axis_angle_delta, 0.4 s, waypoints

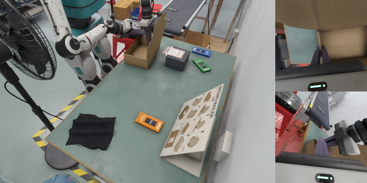R 356 100 810, 57 70 -43, 71 -15 69, 0. L 415 100 757, 14 -1 -99, -7 -100 0, 9. Base. Camera 664 -867 1390, -21 62 -75, 95 33 0

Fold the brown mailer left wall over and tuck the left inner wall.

right position: 0.0 -0.6 -1.8; rotation: -0.72 0.65 -0.24 0.7
left position: 0.0 0.0 -0.8; rotation: 0.99 -0.13 -0.04 0.1; gripper: 0.7
base: 0.0 0.0 0.0
